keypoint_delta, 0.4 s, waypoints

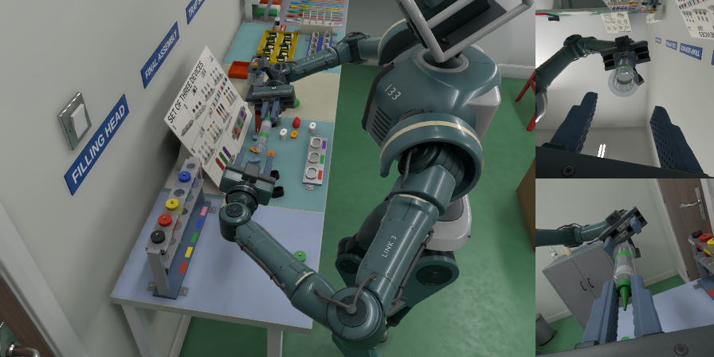R 3 704 975, -16 1 -99, -97 19 16, 14. L -25 691 806, 18 3 98, -95 -26 18, 54. Base. Camera 991, 0 69 73, 100 0 0

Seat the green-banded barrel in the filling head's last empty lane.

R500500500496501501504499499 L504507504501498499503488500 B500500500
